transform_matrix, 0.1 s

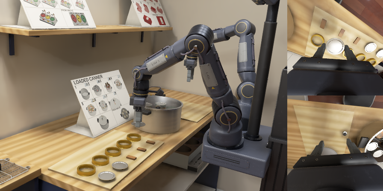R 431 -338 232, 0 0 -100, -17 99 0, 76. L 416 305 132, 0 1 -100, -41 91 1, 63. Base. Camera -241 1505 613, 46 -85 -25, -87 -49 7
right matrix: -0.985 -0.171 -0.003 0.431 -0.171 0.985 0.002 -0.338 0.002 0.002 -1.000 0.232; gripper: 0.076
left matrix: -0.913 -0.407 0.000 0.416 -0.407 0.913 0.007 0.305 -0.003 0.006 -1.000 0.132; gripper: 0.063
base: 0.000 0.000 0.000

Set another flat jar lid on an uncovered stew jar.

right matrix: -0.985 -0.171 -0.003 0.431 -0.171 0.985 0.003 -0.338 0.002 0.003 -1.000 0.232
left matrix: -0.913 -0.407 0.002 0.434 -0.407 0.913 0.003 0.256 -0.003 0.002 -1.000 0.154; gripper: 0.052
